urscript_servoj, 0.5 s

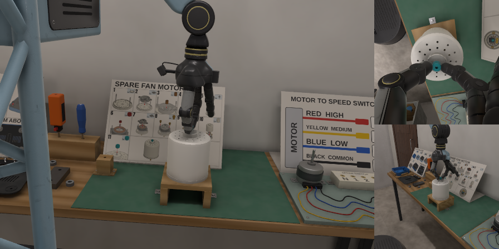R joints -15 67 -49 117 -97 -45 103, 563 -233 1007, -1 1 -100, 98 -21 -1, 14, tips 0 -19 176, 30 113 166, 0 18 178, -30 114 166. Torso joints 798. Base. Camera -286 -278 1285, 95 6 -32, 9 -99 6
servoj([-0.2686, 1.1687, -0.8631, 2.0363, -1.6983, -0.7878, 1.7975])
rq_move(232)
set_thumb([0.000, -0.019, 0.176])
set_index([0.030, 0.113, 0.166])
set_middle([0.000, 0.018, 0.178])
set_ring([-0.030, 0.114, 0.166])
set_torso([0.798])
set_base([0.000, 0.000, 0.0000])

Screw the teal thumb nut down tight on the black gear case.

servoj([-0.2606, 1.1602, -0.8524, 2.0358, -1.7078, -0.7764, 1.7980])
rq_move(229)
set_thumb([0.000, -0.020, 0.176])
set_index([0.030, 0.114, 0.166])
set_middle([0.000, 0.019, 0.178])
